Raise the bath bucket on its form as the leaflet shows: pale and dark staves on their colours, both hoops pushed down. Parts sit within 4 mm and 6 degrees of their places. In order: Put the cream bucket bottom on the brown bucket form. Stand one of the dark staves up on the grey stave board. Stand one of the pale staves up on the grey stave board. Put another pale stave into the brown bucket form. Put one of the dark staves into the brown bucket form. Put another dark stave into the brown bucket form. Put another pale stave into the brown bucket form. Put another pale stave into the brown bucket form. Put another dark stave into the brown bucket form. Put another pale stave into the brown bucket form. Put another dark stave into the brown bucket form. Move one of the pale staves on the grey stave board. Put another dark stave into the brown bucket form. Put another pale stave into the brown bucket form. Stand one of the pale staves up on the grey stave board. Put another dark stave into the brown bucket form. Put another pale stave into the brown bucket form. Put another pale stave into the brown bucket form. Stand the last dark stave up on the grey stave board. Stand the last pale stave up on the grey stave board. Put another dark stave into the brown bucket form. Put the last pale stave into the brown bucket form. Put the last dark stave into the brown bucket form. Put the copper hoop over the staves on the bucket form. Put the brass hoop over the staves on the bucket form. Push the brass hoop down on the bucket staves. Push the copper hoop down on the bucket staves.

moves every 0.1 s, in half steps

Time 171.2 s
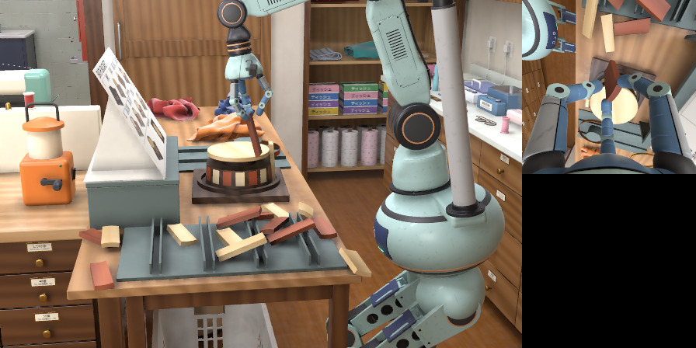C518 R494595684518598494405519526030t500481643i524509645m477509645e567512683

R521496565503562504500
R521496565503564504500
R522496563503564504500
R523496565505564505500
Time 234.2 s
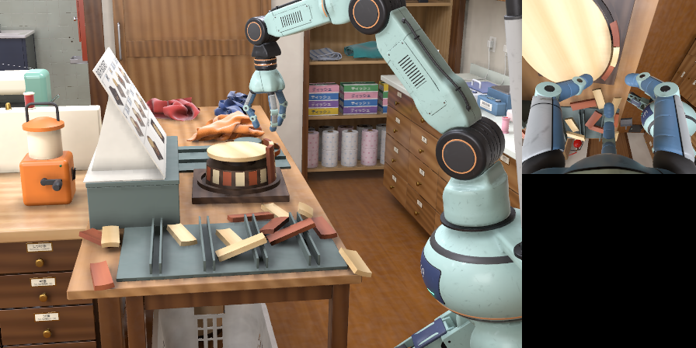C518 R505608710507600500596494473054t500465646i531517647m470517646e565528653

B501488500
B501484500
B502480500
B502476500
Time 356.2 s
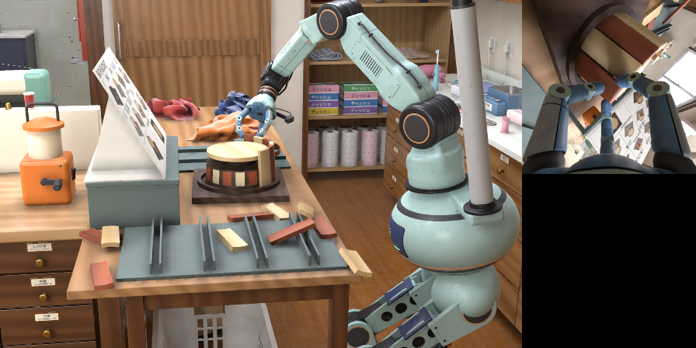C518 R493626744471559425477420445031t500480643i524507644m476509645e553540733

R500502498t500482505i507508502m494507502
Rt500485504i508509502m493508502
Ri508510503m494508501
Ri508510502m497504500
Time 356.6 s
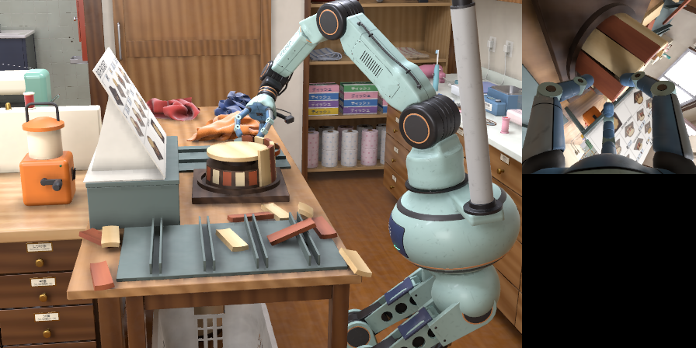C518 R493627744471560425477420445051t500466647i528510645m469518647e553540733

Ri507511503m500501500
Ri507511503
Ri506512503
Ri506512502
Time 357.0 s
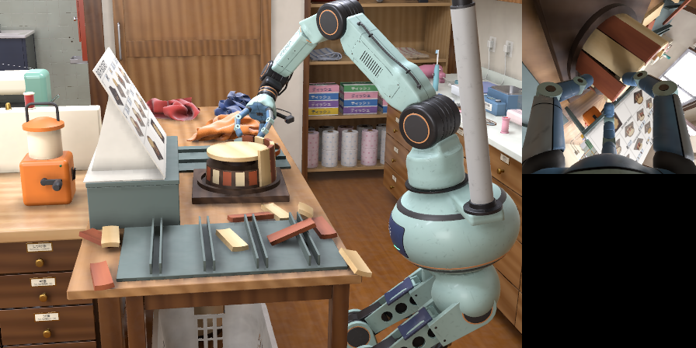C518 R493627744471560425478420445053t500465647i531513646m470518647e553540733

Ri506513502
R497498494i506514502
R499490494i505514502
R498478492i504514502
R498466492i502514502
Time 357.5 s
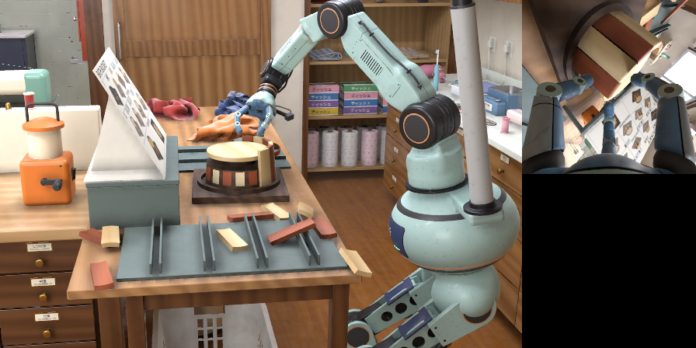C518 R492623743471560425477420445060t500465647i535526648m470518647e554539732

R498456492502502498500t500493500i503500499m494503500
R501440471507506497500t500481500i512500499m484509500
R499424445513510495500t500471500i521505499m474515500
R501414422519514492500t500466500i529513500m469518500
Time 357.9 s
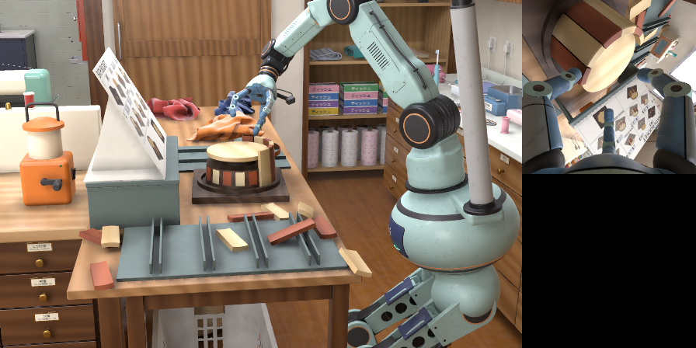C518 R492610735469566431472425441100t500442647i550529648m451528648e559529722

R501416412520516490500t500476500i523512499m476514499
R501436400520518490500m486508499
R499462390518518490500t500493499i505503499
R498484384518516488500t500495499
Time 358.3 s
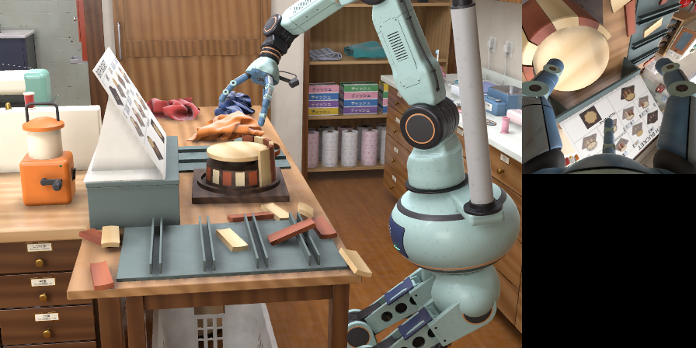C518 R492599713467577446458437435142t500422647i568540647m431540647e573515700

R499494380518516486500
R499496378518516486500t500499500
R501496378518516488500t500501500
R499498378518516486500
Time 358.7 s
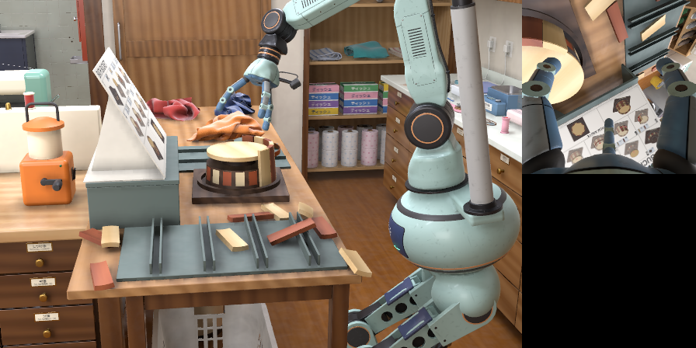C518 R492598687469587462444451433142t500420646i569540647m431540647e586510687

R499498378515516485500
R497498378515516485500
R498498376515518485500
R498498376513518485500
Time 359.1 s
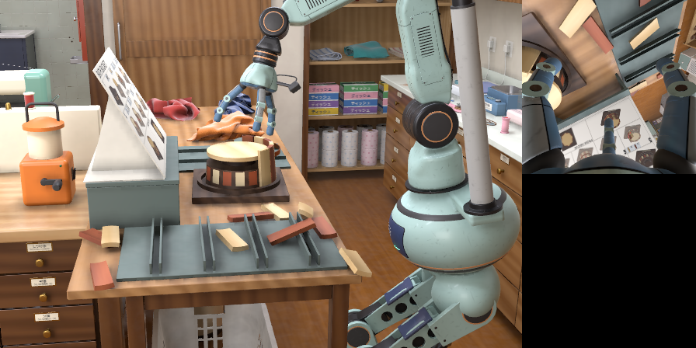C518 R492598661476594477431467435142t500420646i569540647m431540647e589509686

R496500376513518485500
R497508380513518483500
R497522391513518481500
R497556413511516482500
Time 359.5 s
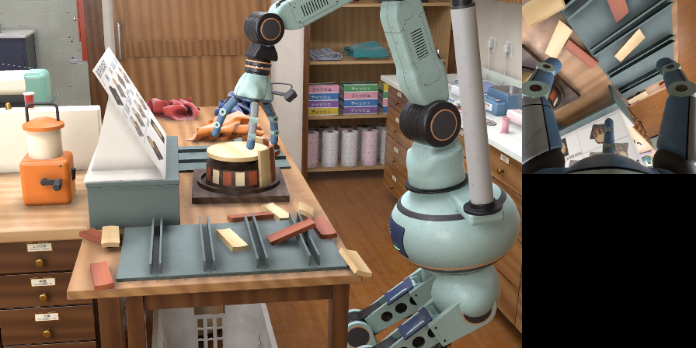C518 R491602637486599491420484442142t500420646i569540647m431540647e577513680

R497588433511516482500
R497604444511518482500
R497610445511518482500
R498610449509516482500
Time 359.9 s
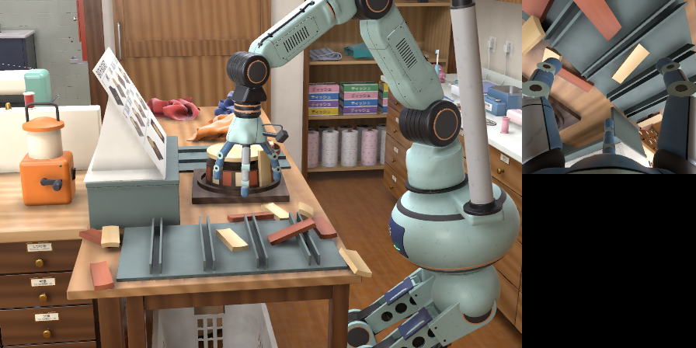C518 R491625625500600501412501452142t500420646i569540647m431540647e560523668

R497604454509514482500
R499582464506512487500
R499556476502508491500
R500528490
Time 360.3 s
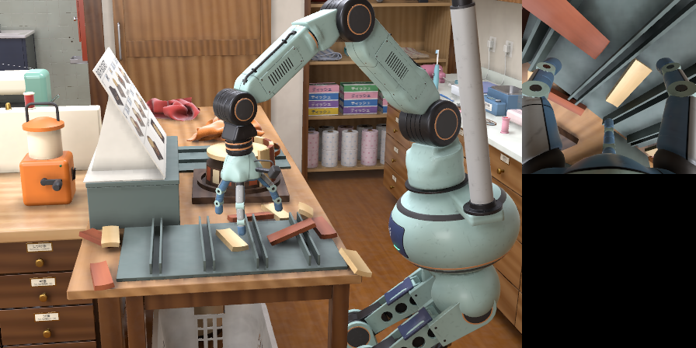C518 R491640618510599504409511460142t500420646i569540647m431540647e548534658

R500512498
R500504502500500500500
hold
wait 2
R500502500
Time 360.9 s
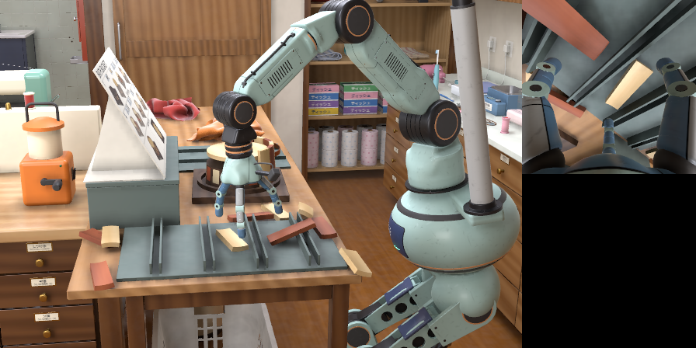C518 R491641618510599504409511460142t500420646i569540647m431540647e548535657

R500506500
R498510500
R498512500
R498512500
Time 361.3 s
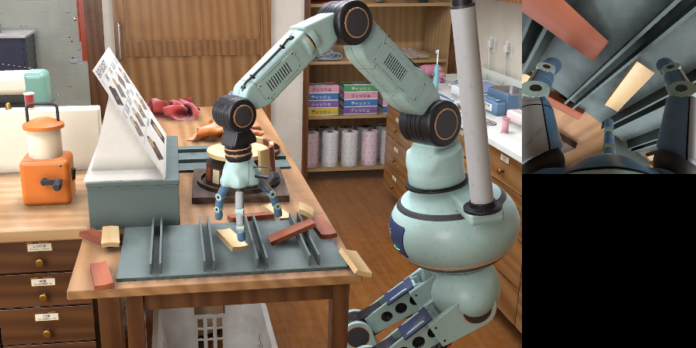C518 R491643618510599504409511460142t500420646i569540647m431540647e547536657

R498510502
R498510502
R500512500
R500512500
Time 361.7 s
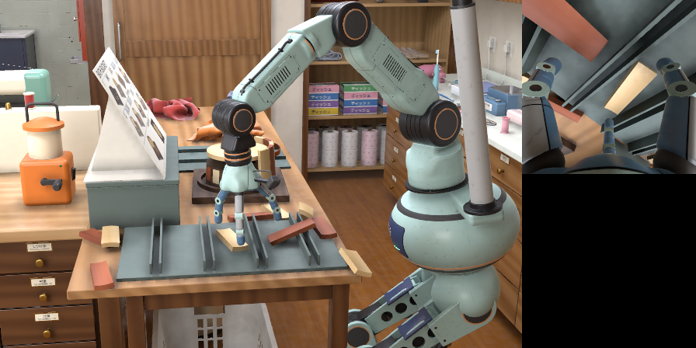C518 R491646618510599504409511460142t500420646i569540647m431540647e546537657

R500512500
R500512500
R500510500
R500510500
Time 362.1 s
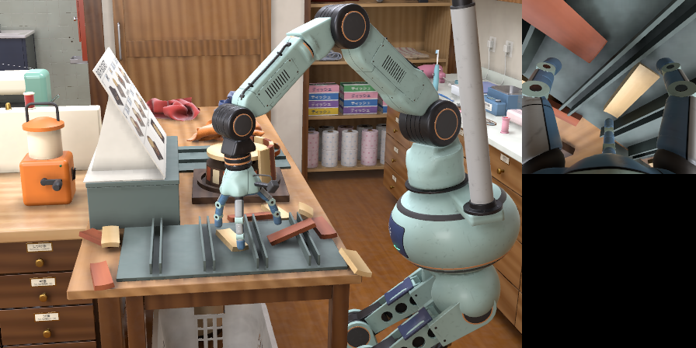C518 R491648618510599504409511460142t500420646i569540647m431540647e545538656

R500508500
R500508500
R500506500
R500506500
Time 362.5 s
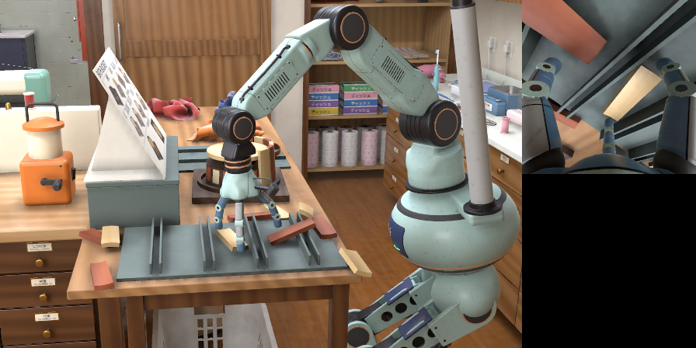C518 R491650618510599504409511460142t500420646i569540647m431540647e545539656

R500506500
R500506500
R500506500
R500506500
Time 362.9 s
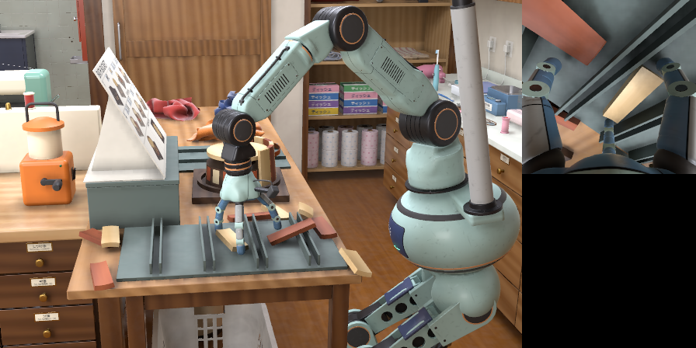C518 R491651618510599504409511460142t500420646i569540647m431540647e544539656

R500506500
R500500500
hold
hold
hold
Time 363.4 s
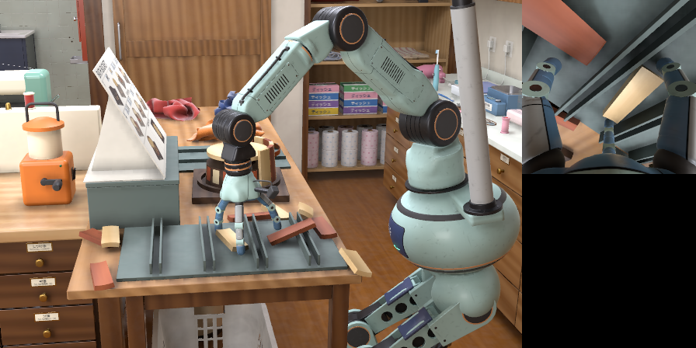C518 R491651618510599504409511460142t500420646i569540647m431540647e544539656

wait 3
R500498500t500506500i495497500m505497500
Rt500513500i490494500m510494500
Ri490494500m510495500
Rt500508500i492496500m508496500
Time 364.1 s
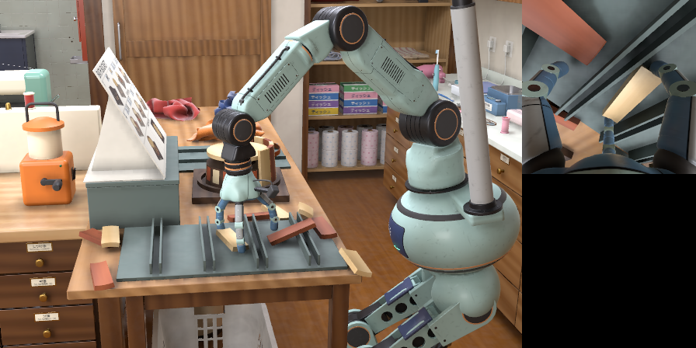C518 R491651618510599504409511460124t500432647i562535647m438535647e544539656

Rt500496501i498500501m502500501
Rt500497502i493497502m507497502
Rt500503502i487494503m512494503
Rt500507501i486493502m514493502
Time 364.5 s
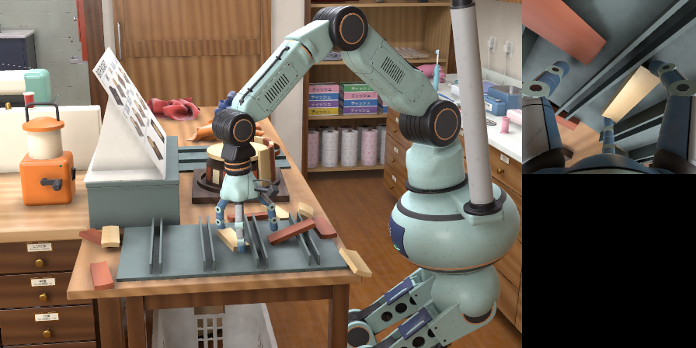C518 R491651618510599504409511460123t500431648i561533647m439533647e544539656

Ri486494502
hold
hold
hold
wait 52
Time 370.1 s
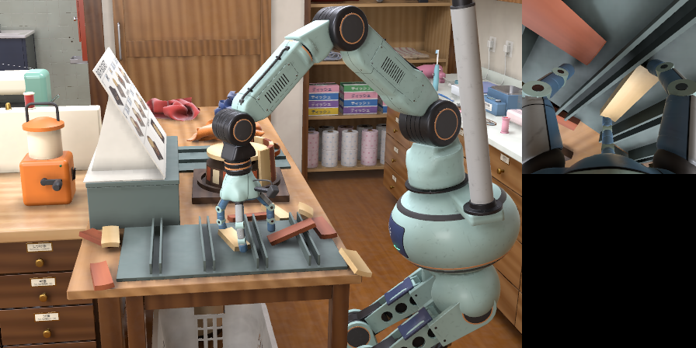C518 R491651618510599504409511460117t500437649i561531647m439530647e544539656

R500494500
R500486500
R500472500
R502460502500504500500
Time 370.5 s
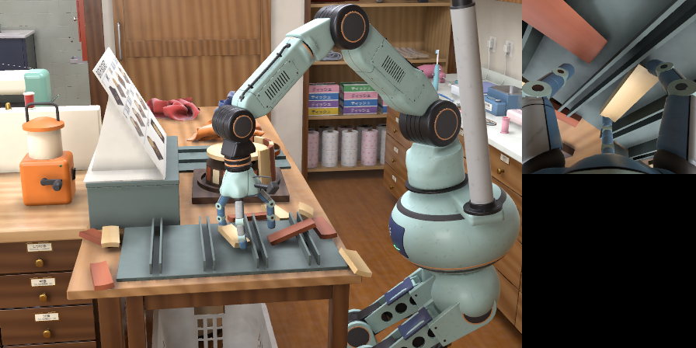C518 R491648618510599504409511460117t500437649i561531647m439530647e545538656

R511456506502520502500
R521460512506538501500
R528466517508550500500
R532470518508560498500
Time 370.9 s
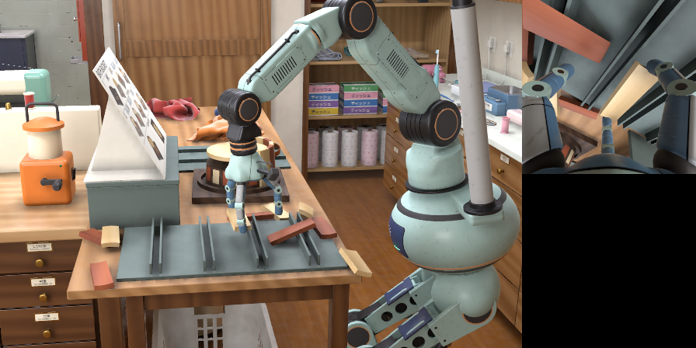C518 R495639621510599506402511484117t500437649i561530647m439530647e550532659

R532472520508562498500
R532472520510562498500
R532470520509564496500
R529472521507564495500
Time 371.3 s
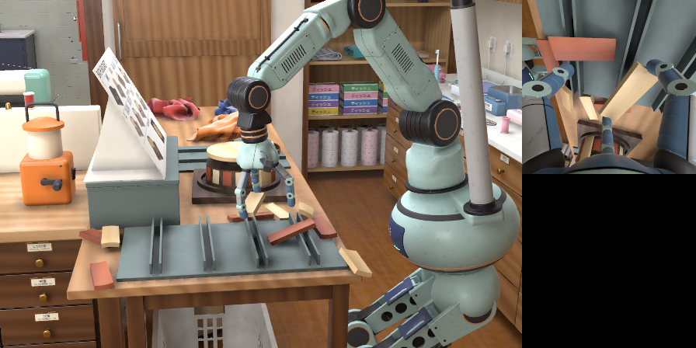C518 R502633625514599506406512531117t500437649i561530648m439530647e555527663

R516482517507562495500
R500492510507558493500
R482506501507560493500
R470518492505560493500
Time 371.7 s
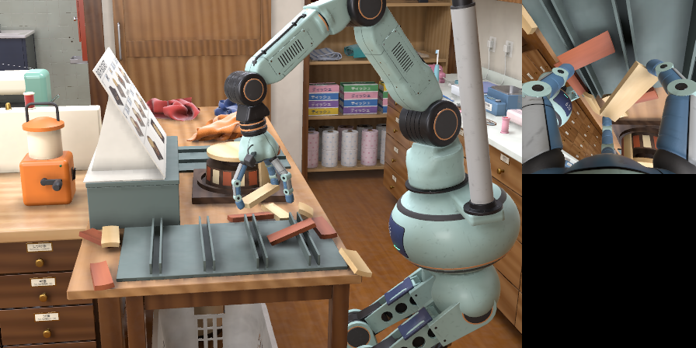C518 R503631627521598503430513570117t500437649i561530648m439530647e555527665

R465524487504562491500
R464524485502562491500
R464524485502562491500
R464524485500562492500
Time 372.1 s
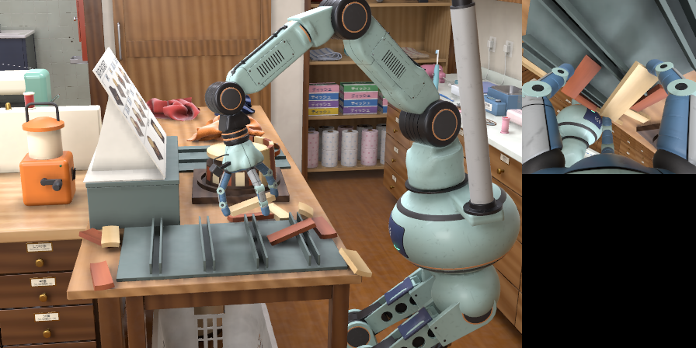C518 R495636624527596495470514594117t500437649i561530648m439530647e546534663

R464526485500562492500
R467524486498558492500
R478522490499542494500
R487518494500524498500
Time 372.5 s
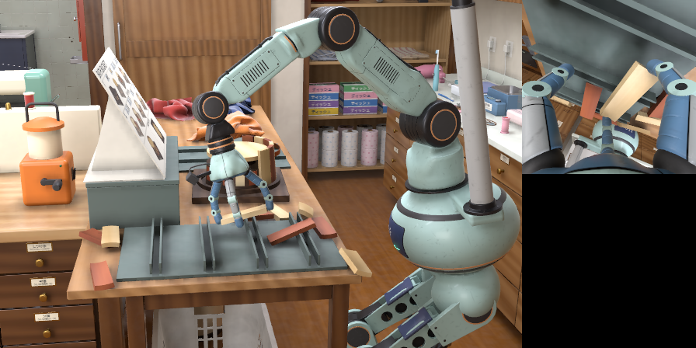C518 R488641621529594483511514598117t500437649i561530648m439530647e540540663

R495514497498510500500
R498508500
R500504502
hold
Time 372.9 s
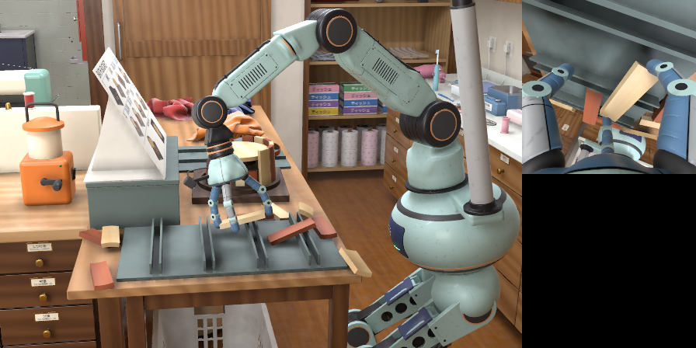C518 R488643620528594481516515598117t500437649i561530647m439530647e540541663

hold
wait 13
R500502500
R498506498
R498508498
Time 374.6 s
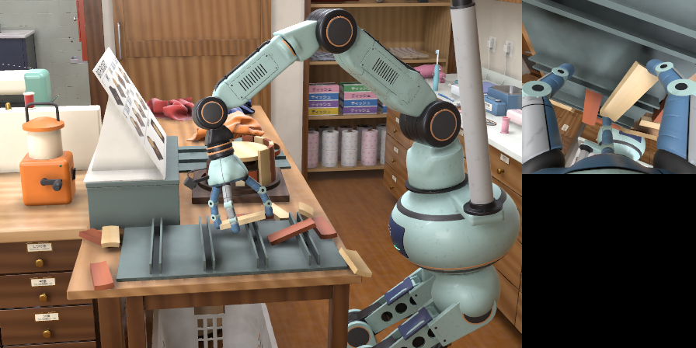C518 R488644620528594481515515598117t500437649i561530648m439530647e539541663

R498508500
R500508500
R500506500
R500506500
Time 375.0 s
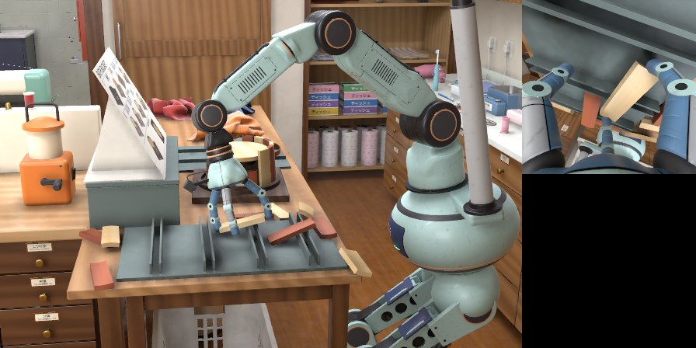C518 R487645620528594481515515598117t500437649i561530647m439530647e539542663

R500508500
R500500500
hold
hold
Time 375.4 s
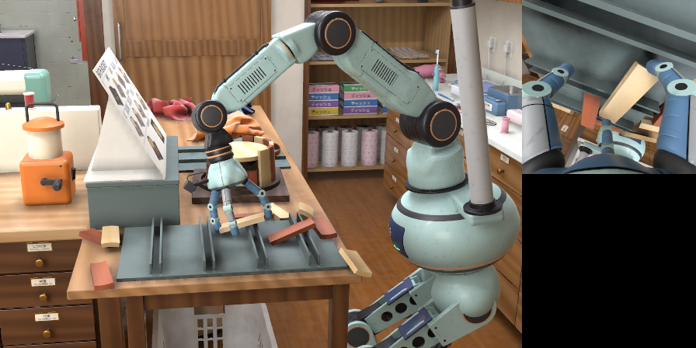C518 R487645620528594482515515598116t500437649i560530648m439530647e539542663

hold
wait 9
Rt500499500i489498502m511498502
Rt500494499i497502501m503502501
Rt500488499i505507500m495507500
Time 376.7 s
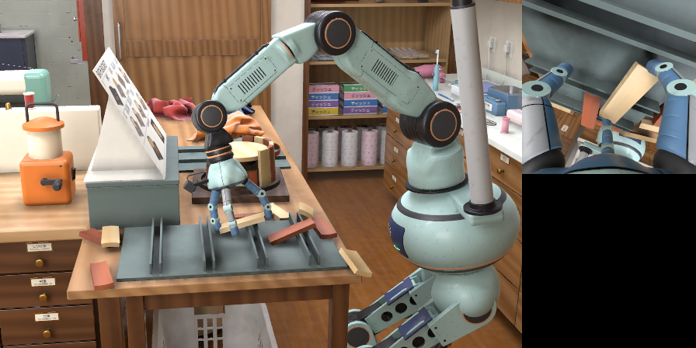C518 R487645620528594481515515598120t500433648i561531648m439531648e539542663

Rt500487498i507508499m493508499
Ri506507498m494508498
Ri503504499m497504499
Rm499501500
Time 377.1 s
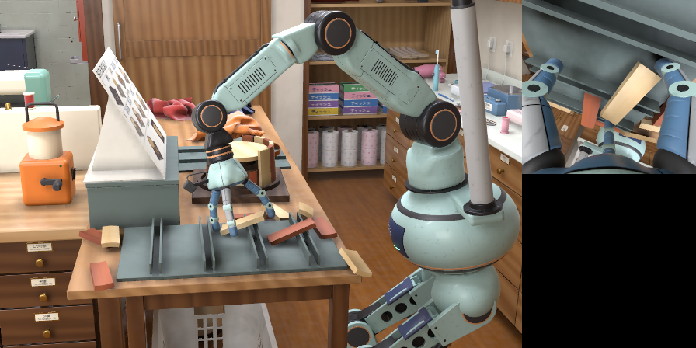C518 R487645620528594481515515598140t500422647i567539647m433539646e539542663

Ri501500500
Ri500499500
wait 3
R500498500
hold
R498498500
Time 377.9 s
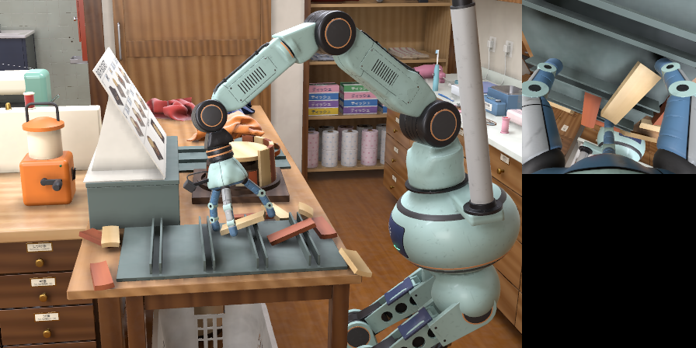C518 R487645620528594481515515598140t500422646i567539647m433539647e539542663

R498496500
R496486501
R492472502500498500500
R492468502496482501500t500512500i490494500m510495500
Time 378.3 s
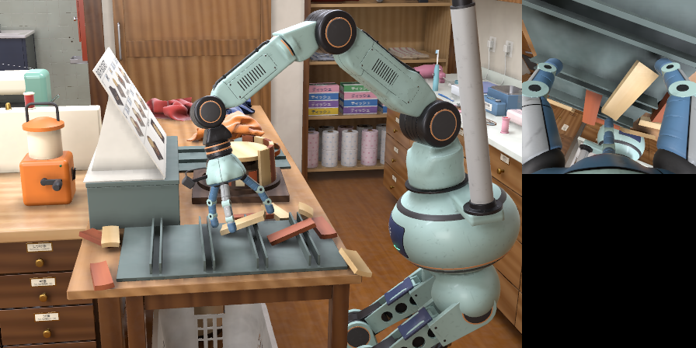C518 R486642620528594482515515598140t500422646i567539647m433539647e539541663

R496476503492460502500
R502486502488442500500t500510500i490495500m509495500
R506492501485432499500t500506500i490495500m509495500
R507494503483426497500t500504500i490495500m509494500
